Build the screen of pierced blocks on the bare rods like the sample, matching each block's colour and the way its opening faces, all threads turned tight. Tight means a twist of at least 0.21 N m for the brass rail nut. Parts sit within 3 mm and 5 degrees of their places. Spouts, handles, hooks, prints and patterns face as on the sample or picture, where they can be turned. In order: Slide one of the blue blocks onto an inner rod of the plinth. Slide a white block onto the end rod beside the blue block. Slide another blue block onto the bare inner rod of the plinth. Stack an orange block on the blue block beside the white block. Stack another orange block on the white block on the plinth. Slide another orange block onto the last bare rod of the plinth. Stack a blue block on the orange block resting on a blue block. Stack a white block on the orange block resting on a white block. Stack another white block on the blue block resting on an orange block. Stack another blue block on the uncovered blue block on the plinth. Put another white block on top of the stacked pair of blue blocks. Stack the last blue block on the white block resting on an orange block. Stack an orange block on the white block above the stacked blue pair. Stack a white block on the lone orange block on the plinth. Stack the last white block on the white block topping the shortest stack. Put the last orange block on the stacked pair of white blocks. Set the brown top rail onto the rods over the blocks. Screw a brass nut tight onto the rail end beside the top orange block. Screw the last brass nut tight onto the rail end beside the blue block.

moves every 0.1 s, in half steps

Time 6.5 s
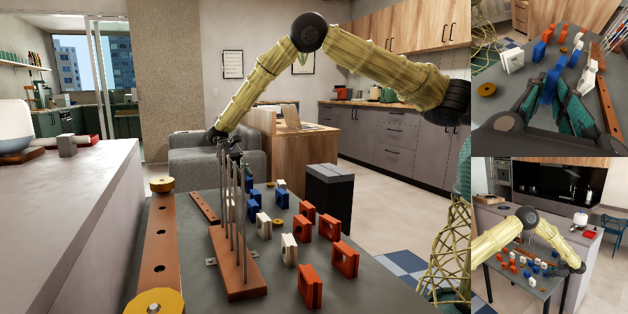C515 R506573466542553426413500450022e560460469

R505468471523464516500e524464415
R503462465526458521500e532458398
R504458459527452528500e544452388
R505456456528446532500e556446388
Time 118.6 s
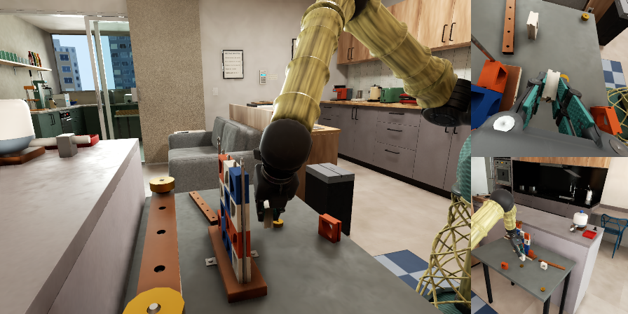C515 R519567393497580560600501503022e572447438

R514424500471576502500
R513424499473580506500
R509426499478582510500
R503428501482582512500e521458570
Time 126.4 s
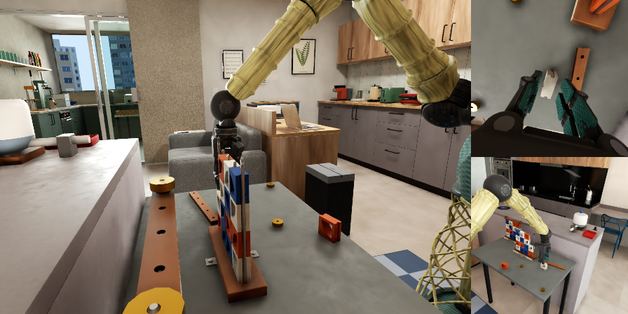C515 R494569436500600500402500480038e582431449

R500532500
R500540500
R500534500498500501475
R500518500
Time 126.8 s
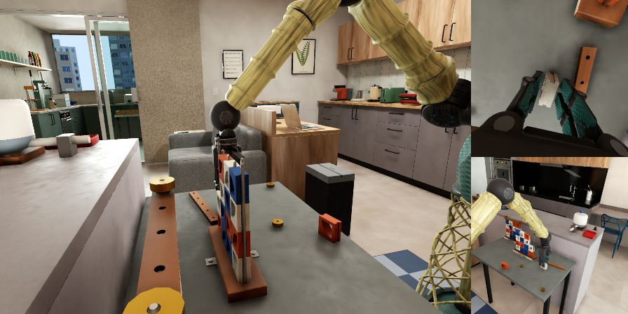C515 R494576436499600500402499480026e579435448

hold
hold
R502500499
R502490499
R502478499500498500500
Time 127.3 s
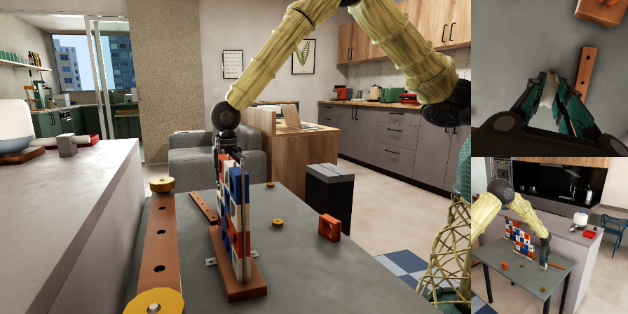C515 R494575436499600500402499480022e579434449

R505468492500484500500
R506462484500466500500e517474527
R511452476502444499500e520470537
R512440471502428499500
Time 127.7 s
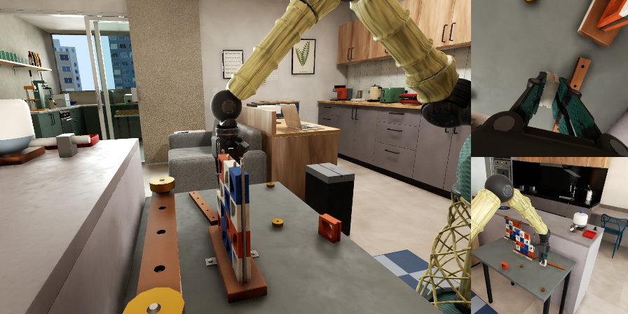C515 R495567433499600500410499457022e582430454

R514434467500420500500
R515434464499418498500
R515438464499420498500
R515440464499420498500
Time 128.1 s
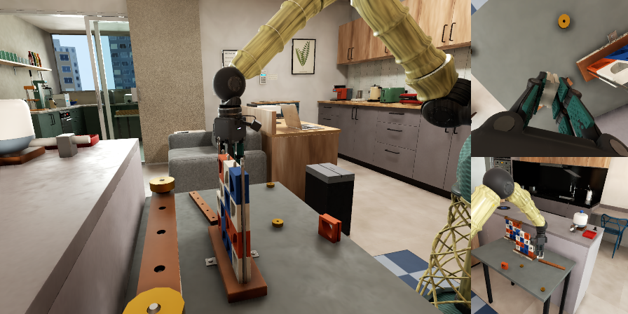C515 R498553426500600500451500413022e586424463

R518440465499418498500e511488557
R519440466501418497500e506492558
R519444466500420496500
R518446465500420496500
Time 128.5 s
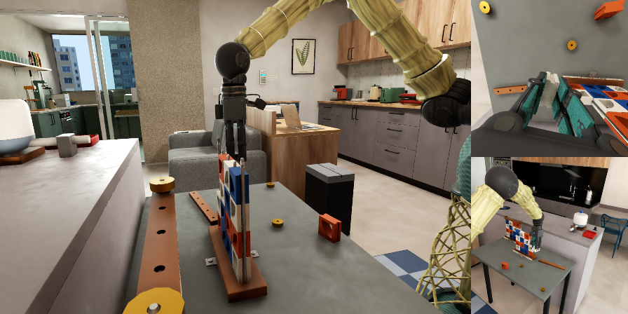C515 R501541419501600500502500400022e588422475

R515448464501420497500
R512448464500418500500
R506448465498418501500
R499450465497418502500e490514535
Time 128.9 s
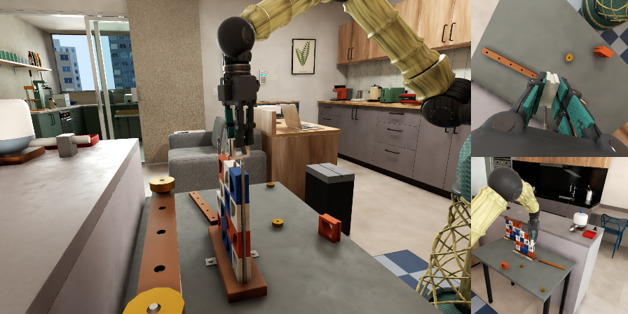C515 R504528411502600502565500424022e587423481

R492452465495420503500e485520536
R484454465493420504500e480524532
R479454464491420504500
R476456463489420502500
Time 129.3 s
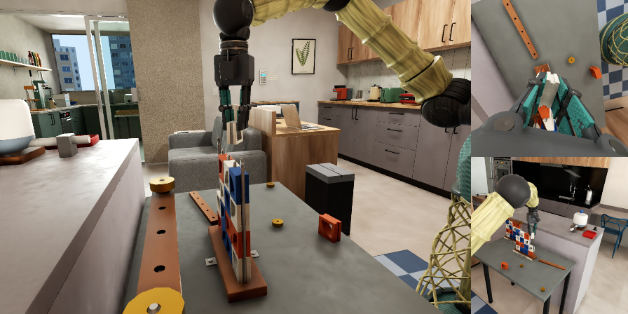C515 R501517403499600497597500475022e583429487

R471466462488426500500
R466476462490436499500
R469494467493456500500
R478504476496476500500
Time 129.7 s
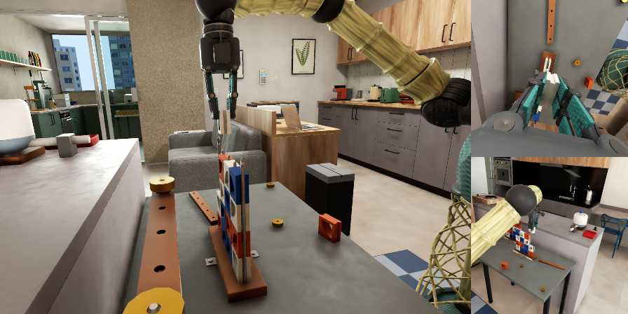C515 R494512396503600491598499521022e576437486

R490506488
hold
hold
hold
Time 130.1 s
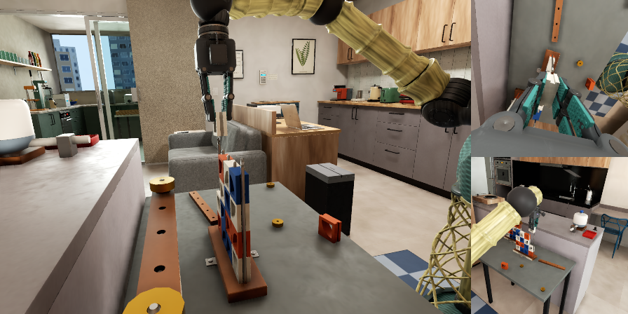C515 R493512394503599490597500524022e574438485

R502512499
R502524496
R502530496
R502528499e494510502
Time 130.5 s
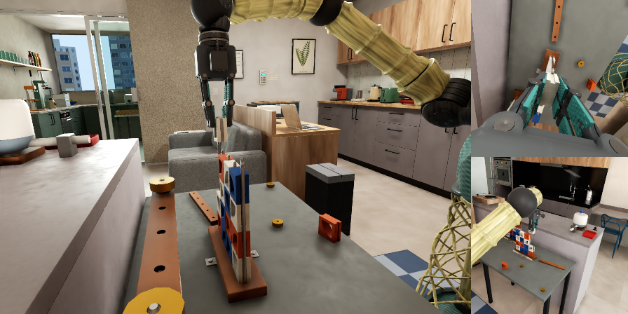C515 R493515394503599490597500524022e574439485

R501518502506498501500e498502494
R501510502511500502500e504492481
R502508496515500505500
R504514495515500505500
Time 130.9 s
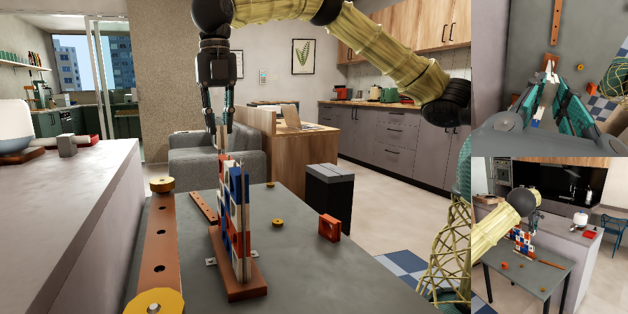C515 R493519394501600497597500525022e574439481

R502526499
R501540502503500501500
R498566501
R500590500
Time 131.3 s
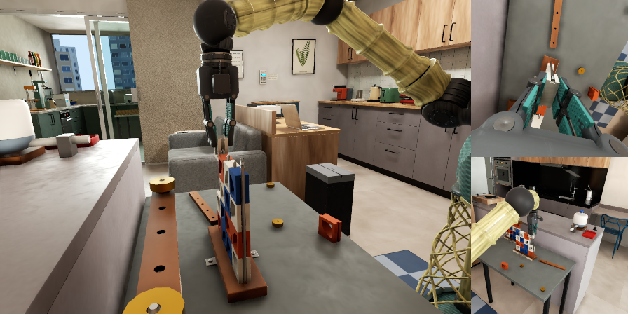C515 R493528394500600500597500525022e572440478

R500596500e480530499
R500582500
R502554499
R502532499498500501516
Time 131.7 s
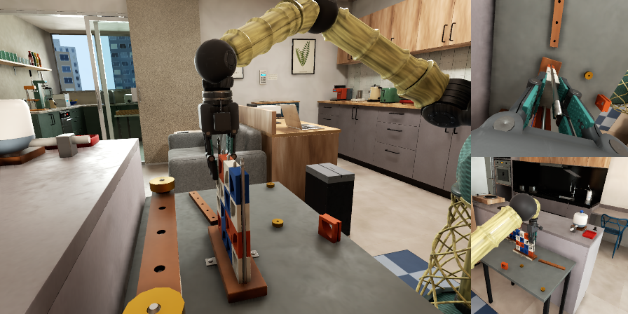C515 R493545394500600500597500525022e568446477

R502514499
hold
hold
R502498499
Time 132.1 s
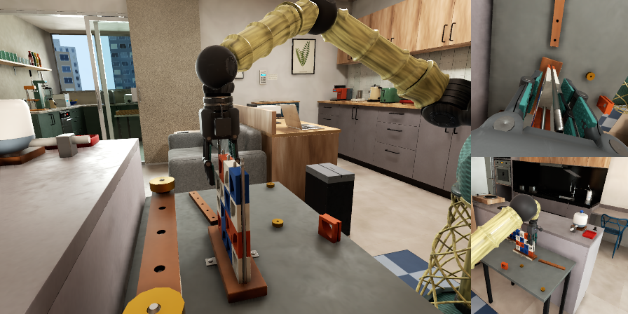C515 R493547394500600500597500525038e568447477

R502482499
R500460500
R500424500
R502398499
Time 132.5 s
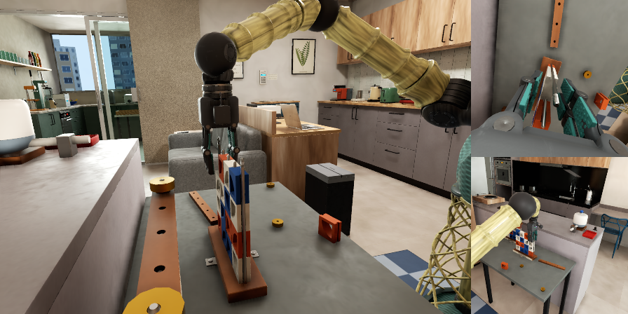C515 R492538394500600500597500524038e570443478

R503386498e526464507
R504394500e523468506
R513426501e520472506
R528462499502498499500e519476511
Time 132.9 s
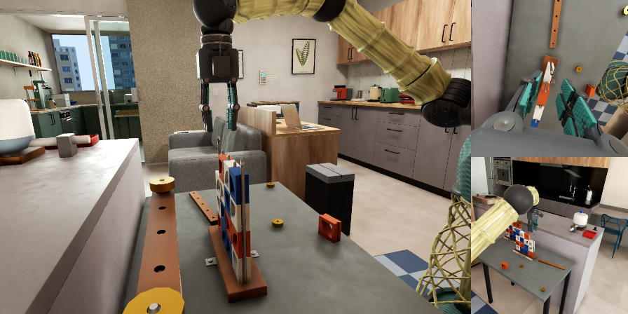C515 R494516394500600500597500525038e575436480

R554506498502496499500
R573540498500494500500
R588566500500492500500
R593580499500492500500
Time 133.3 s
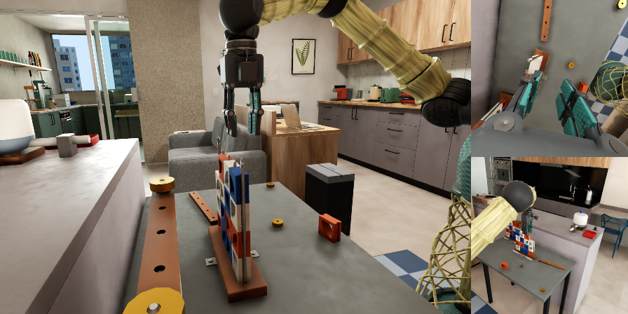C515 R508522394500600500596500529038e579433485

R594588498500492500500
R593590499499492498500e506500520
R591590501499490498500e500504514
R589592502499488498500e499502506
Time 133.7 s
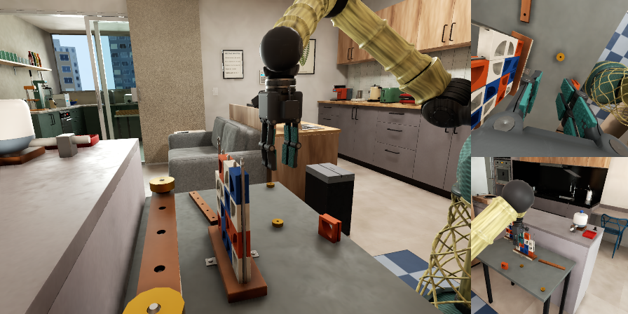C515 R528541394499600500594501535038e580432488

R591590501500488500500e500500496
R593588499502490499500
R587584501502492499500
R575576501499494498500
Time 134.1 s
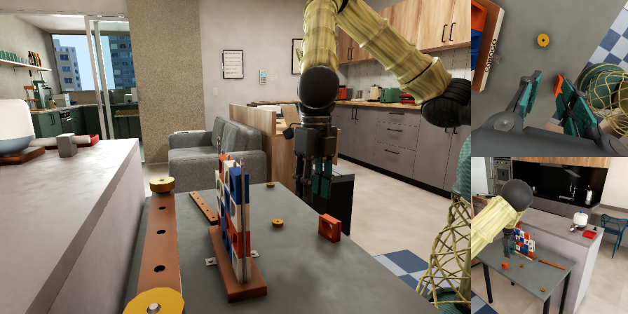C515 R547560394499600501591500542038e580432484

R553556501
R532534501500498500500
R514516500
hold
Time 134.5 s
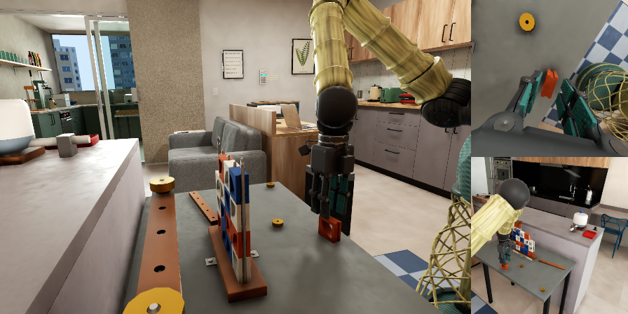C515 R555569394499600500590501544038e579432480

hold
hold
R499518498499500498500e492510505
R502534499e485516495
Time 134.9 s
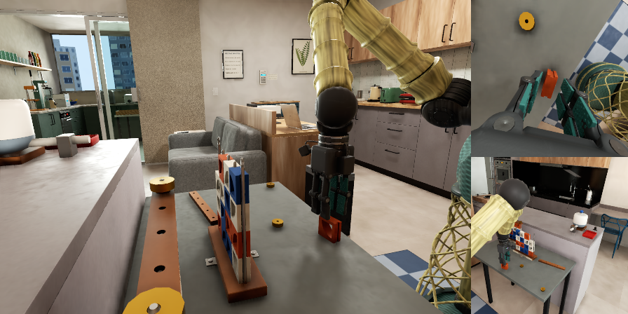C515 R555570394500600500590500544038e578433480

R500540500e488512489
R500532500500500500475e492508488
R502518499e498504497
hold
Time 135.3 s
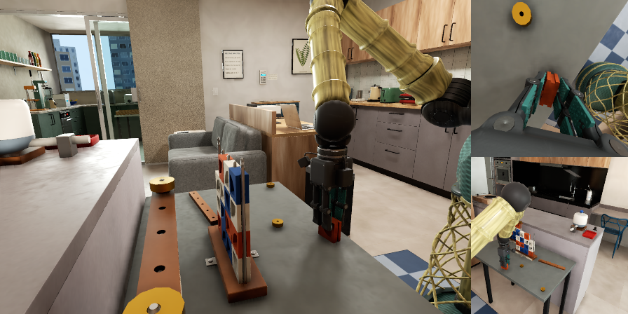C515 R555576394500600500590500544022e576435477

hold
hold
R500492500
R497480499
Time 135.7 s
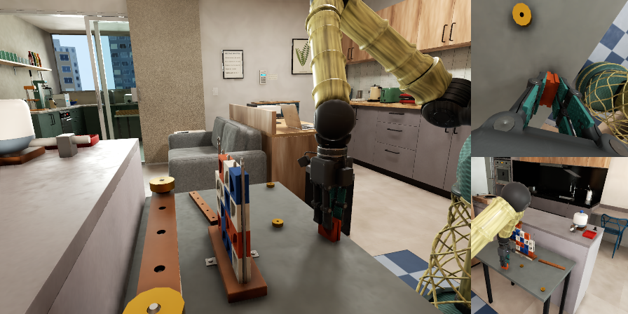C515 R555575394500600500590500544022e576435477

R484464501500502500500
R467450500500504500500
R445430500500506500500e512492540
R428416499500508500500e510494541
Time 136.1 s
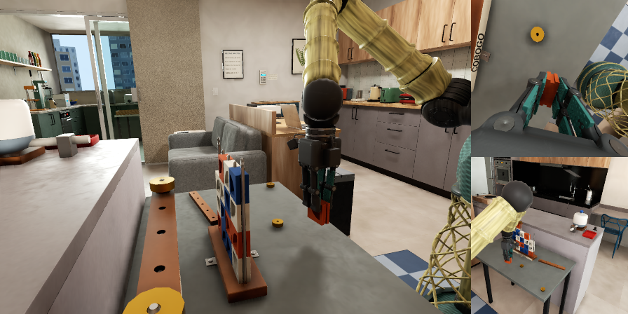C515 R548564394500600500591500541022e578433483

R417408501501510502500e512492533
R415410501504510502500e512492518
R412414500504508502500e510492505
R410414501504508502500e507492496
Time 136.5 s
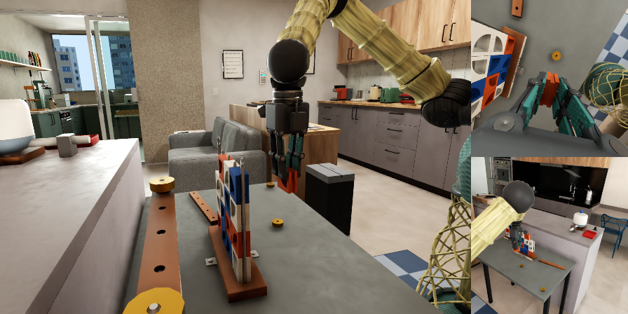C515 R527542394500600501594500534022e580433488

R412412500501508502500e502494496
R413412499497508499500e497500499
R415412498492508498500e495506503
R415414498487508499500e492512503
